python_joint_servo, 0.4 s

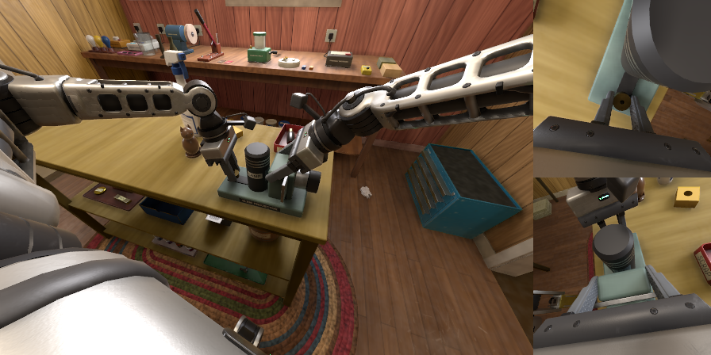R joints 119 -2 -130 84 0 31 -74, 417 164 1011, -11 67 -73, 99 16 0, 79. L joints 104 73 -110 115 97 -72 -30, 396 286 950, 7 -20 -98, -94 -34 0, 28. Torso joints 419. Base. Head 27 45. Camera 112 37 1295, 63 32 -71, 45 -89 0
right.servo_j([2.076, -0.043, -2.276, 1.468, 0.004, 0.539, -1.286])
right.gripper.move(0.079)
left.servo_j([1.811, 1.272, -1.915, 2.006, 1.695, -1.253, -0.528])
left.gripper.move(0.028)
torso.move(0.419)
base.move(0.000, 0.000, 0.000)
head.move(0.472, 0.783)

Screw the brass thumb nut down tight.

right.servo_j([2.072, -0.044, -2.277, 1.466, 0.002, 0.539, -1.289])
right.gripper.move(0.069)
left.servo_j([1.763, 1.170, -1.876, 1.857, 1.819, -1.387, -1.397])
left.gripper.move(0.026)
torso.move(0.421)
head.move(0.471, 0.780)
